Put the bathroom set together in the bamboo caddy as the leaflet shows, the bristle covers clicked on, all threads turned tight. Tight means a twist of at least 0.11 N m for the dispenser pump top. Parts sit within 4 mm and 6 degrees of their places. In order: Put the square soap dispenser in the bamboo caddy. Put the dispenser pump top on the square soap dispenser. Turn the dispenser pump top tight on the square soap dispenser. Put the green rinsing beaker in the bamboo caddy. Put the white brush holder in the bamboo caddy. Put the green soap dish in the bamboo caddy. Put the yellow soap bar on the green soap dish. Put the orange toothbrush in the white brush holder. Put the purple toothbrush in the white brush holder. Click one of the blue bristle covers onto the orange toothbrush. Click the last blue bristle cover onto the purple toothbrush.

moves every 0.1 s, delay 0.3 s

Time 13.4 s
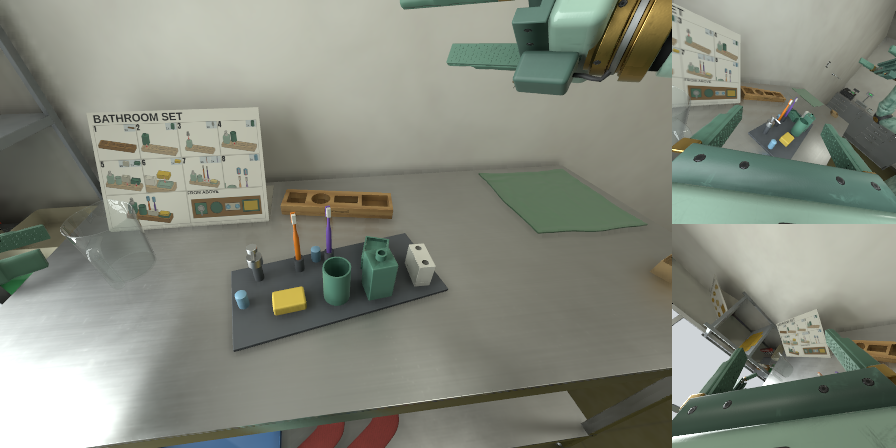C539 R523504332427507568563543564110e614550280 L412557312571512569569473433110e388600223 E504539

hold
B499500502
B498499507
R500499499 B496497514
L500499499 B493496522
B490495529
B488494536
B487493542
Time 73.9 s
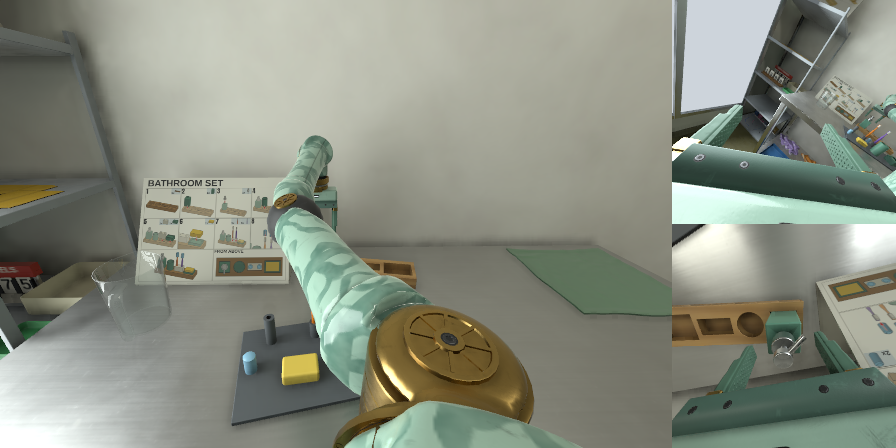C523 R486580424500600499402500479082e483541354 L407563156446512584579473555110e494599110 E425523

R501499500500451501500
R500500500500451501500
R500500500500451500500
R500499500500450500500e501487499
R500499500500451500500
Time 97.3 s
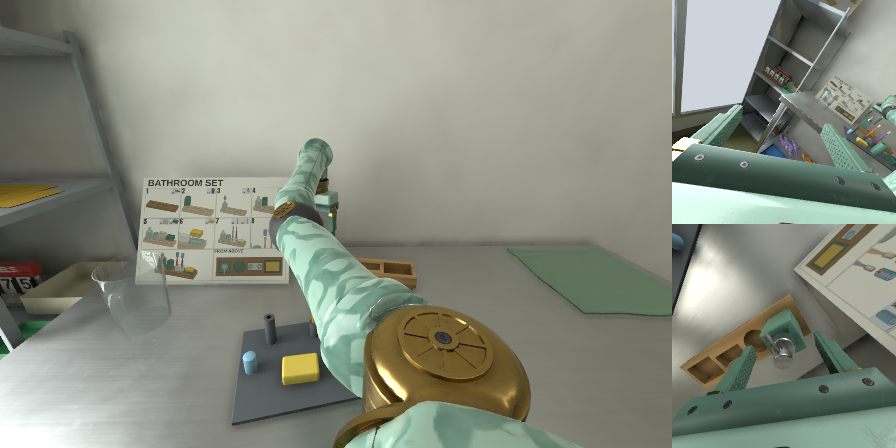C523 R486581424500600499412501547082e483545355 L407563156446512584579473555110e494599110 E425523

R500499500499449500500
R500499499499447500500
R501499499500447500500
R500499500500448501500
R500500500500448500500e499488499
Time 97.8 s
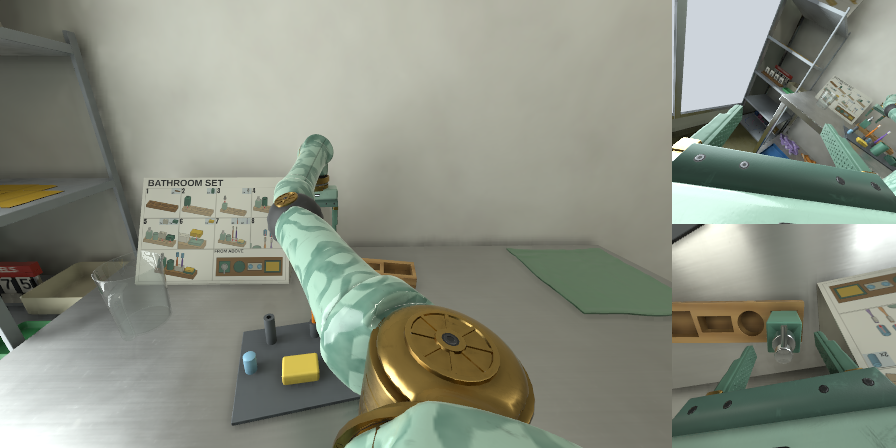C523 R486579424500600499401500485082e483541355 L407563156446512584579473555110e494599110 E425523

R501500500500448500500
R500499500500447500500
R500499500500447500500
R500500500500447501500
R500500499499448501500
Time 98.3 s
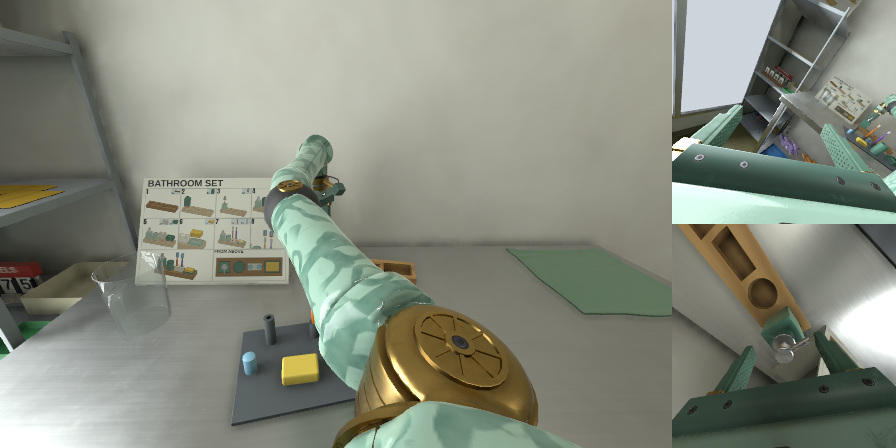C523 R486579424500600499457499410082e482536353 L407563156446512584579473555110e494600110 E425523

R501499499500447500500
R501499500500447500500
R500500500500447500500
R501500500500448501500
R500499500500447501500
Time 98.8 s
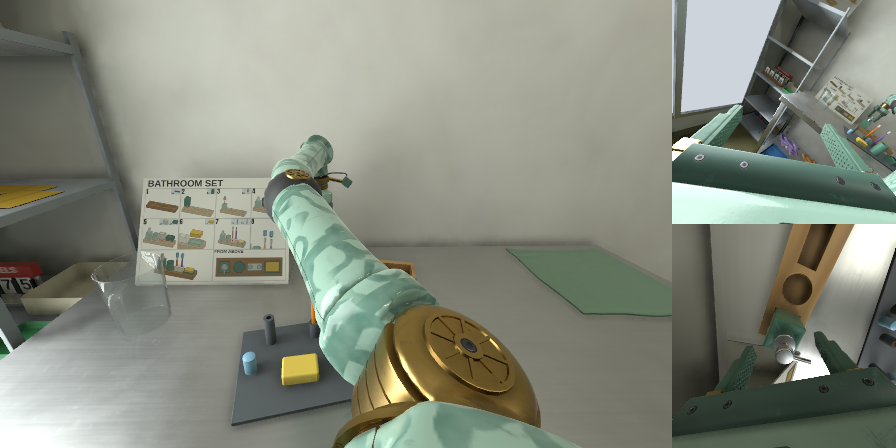C523 R486579424500600499560499420082e483530353 L407563156446512584579473555110e494599110 E425523

R501497500500452500500
R501489500500470500500
R503479500
R510471501501501500500
R519469502502507499500
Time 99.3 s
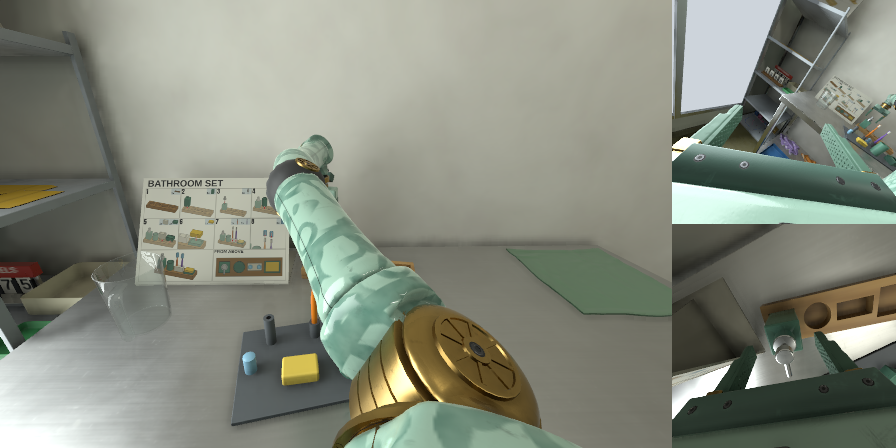C523 R486579424500600499600500493082e485527353 L407563156446512584579473555110e494599110 E425523

R529479504503512499500e513486500
R535491505504516499500
R540499506504518499500
R543502506505519499500
R545504505505519499500
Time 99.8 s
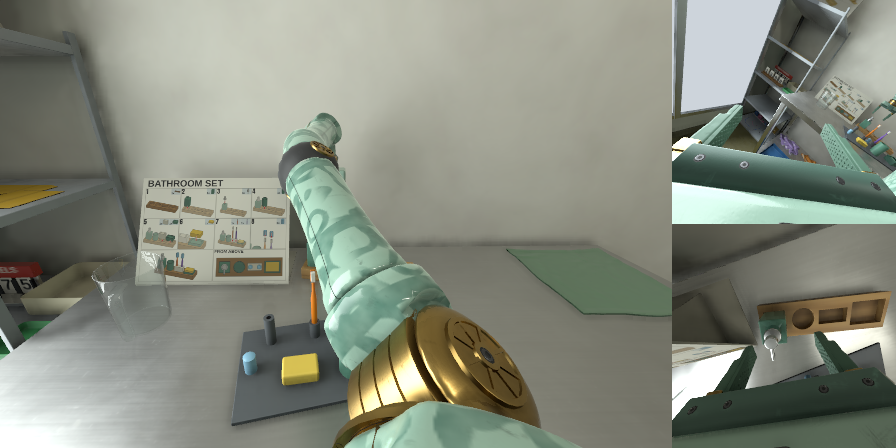C523 R494566425500600501600500494082e490520353 L407563156446512584579473555110e495599111 E425523

R543504503505518498500
R543504501504518498500
R542504500504518497500
R543504498504519497500
R542504496504519496500
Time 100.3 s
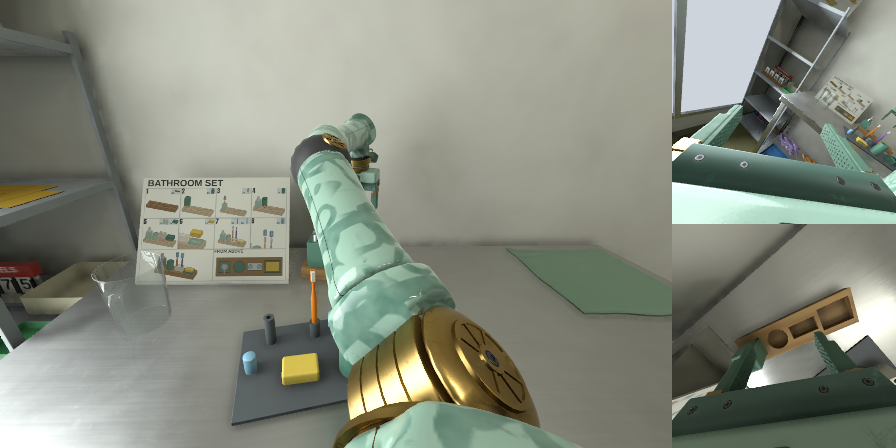C523 R518567428504599509591500458082e495519354 L407563156446512584579473555110e494599110 E425523

R542503494504518496500
R541504493504518496500
R541504491504518497500
R540504489504518496500
R539503487503518496500
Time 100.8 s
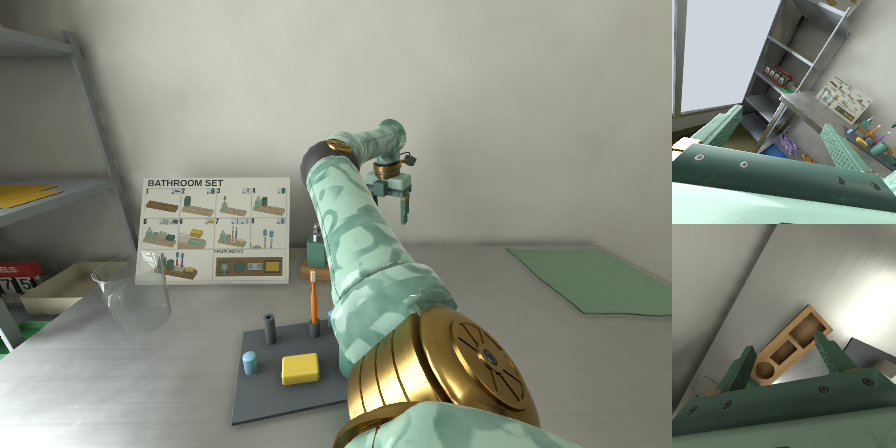C523 R539569427513598513573499432082e498521356 L407563156446512584579473555110e494599110 E425523

R538503486502518495500
R539504484501519495500
R538504482501519495500
R539504478502518495500
R540504475502518495500e508506503
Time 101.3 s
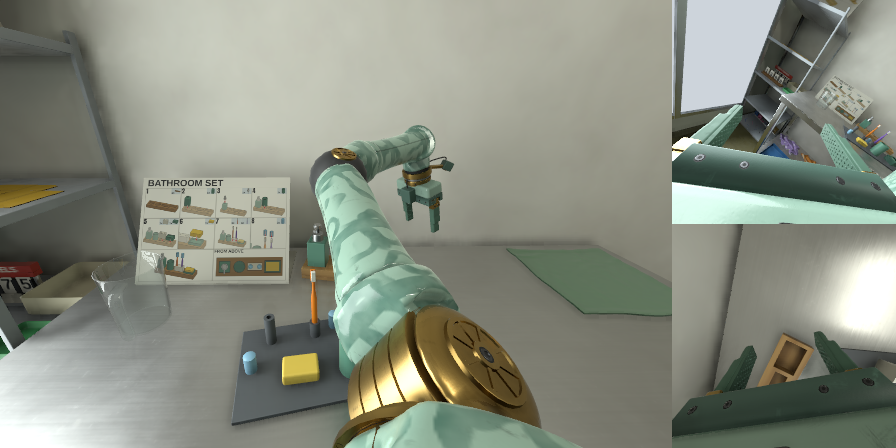C523 R562572420525596512543500410082e502526358 L407563156446512584579473555110e494599110 E425523

R540504472501518495500
R539504471500518496500
R535504472500518495500
R531504473500518495500
R529503473499518495500
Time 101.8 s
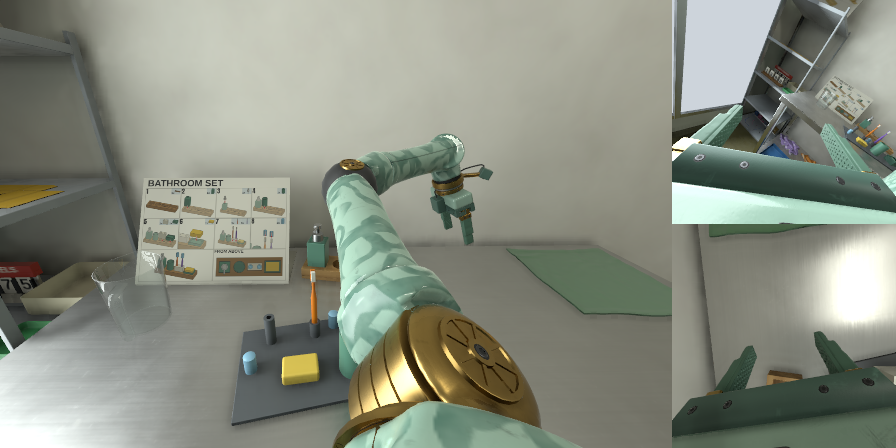C523 R583574407536593503510500401082e507530360 L407563156446512584579473555110e494599110 E425523

R530503472499519495500
R530503471499518495500
R528503472499516496500
R523502476499514496500
R517502483499510497500
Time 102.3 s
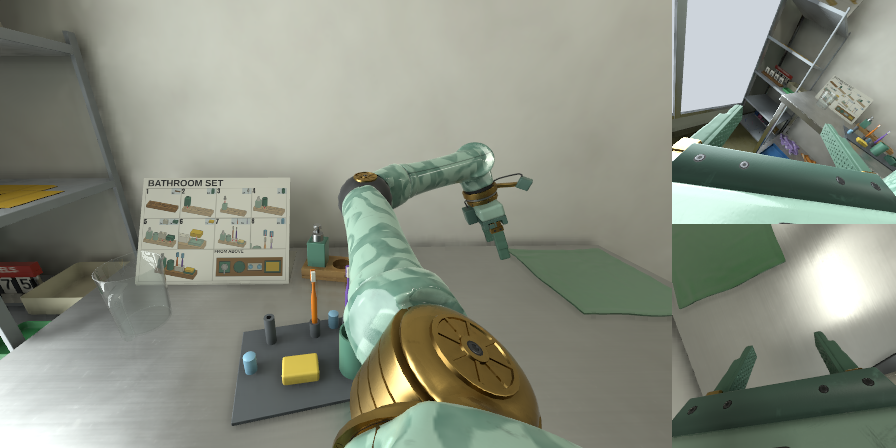C523 R598576394542590491479500402082e513535362 L407563156446512584579473555110e494599110 E425523

R508501491
hold
R500499500500500500500
hold
hold
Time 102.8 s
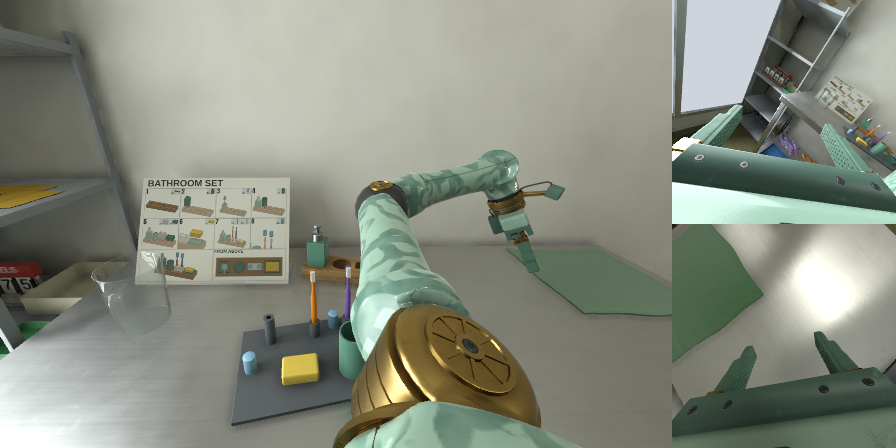C523 R608578383544588480459500409082e519539362 L407563156446512584579473555110e494599110 E425523

hold
B502502500
B505504500
B509507500
B513510500
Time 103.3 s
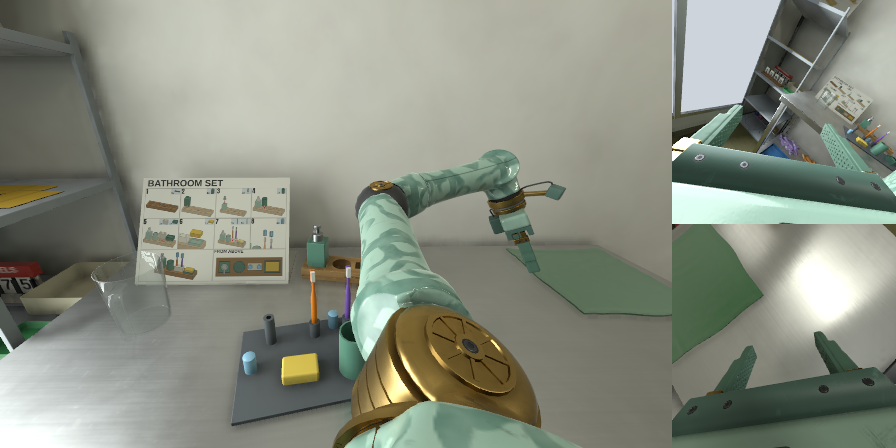C523 R608578383544588480459500409082e520539362 L407563156446512584579473555110e494599110 E425523

B516513500
B520516500
B523519500
B526522499
B529524499
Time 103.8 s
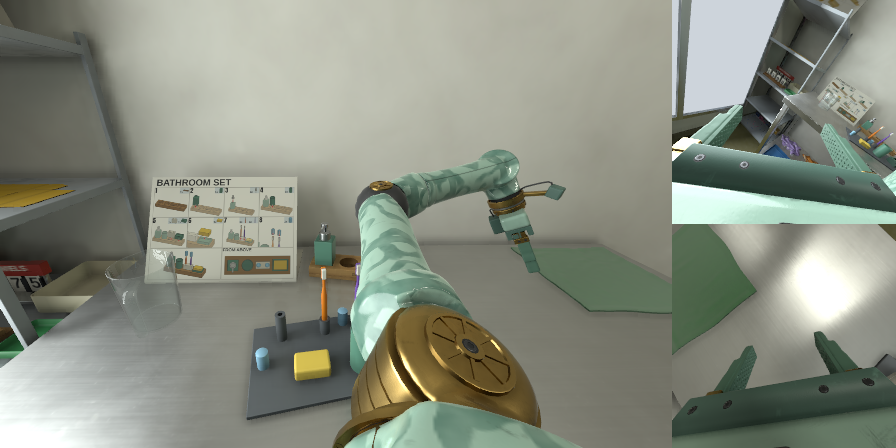C523 R608578383544588480459500409082e519538362 L407563156446512583579473555110e494599110 E425523

B532526500
B534527500
B536529500
B537530500
B538531499
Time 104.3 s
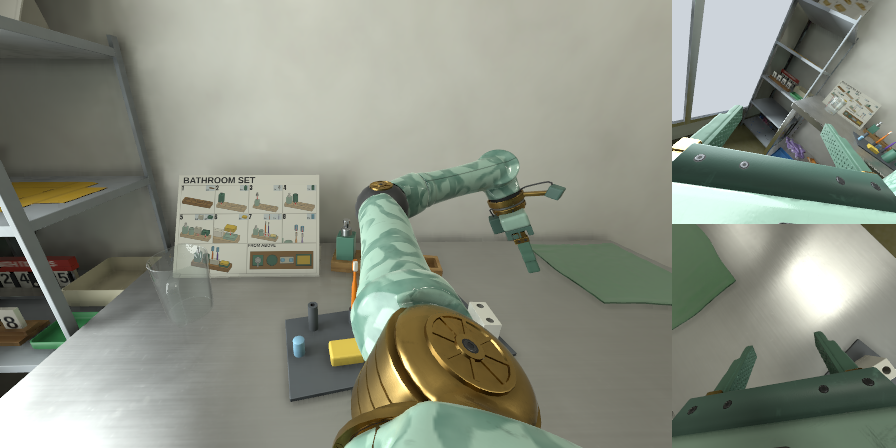C523 R608578383544588480459500409082e520539362 L407563156446512584579473555110e494599110 E425523

B539531499
B538531500
B539532500
B538531500
B538531499
